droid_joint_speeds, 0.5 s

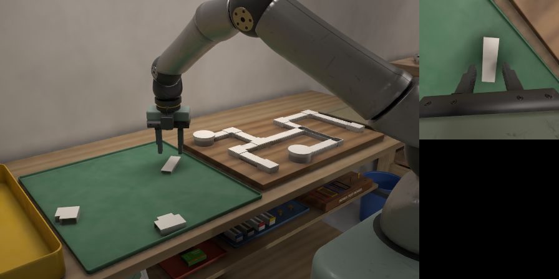R joints -27 53 -28 75 23 54 37, 673 105 58, 6 -5 -100, -66 -75 0, 44. Torso joints 511. Camera -166 642 477, 72 -58 -37, -63 -78 1

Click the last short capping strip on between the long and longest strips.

[0.06, 0.06, 0.01, -0.10, 0.10, 0.14, 0.18, 0.60, 0.000]
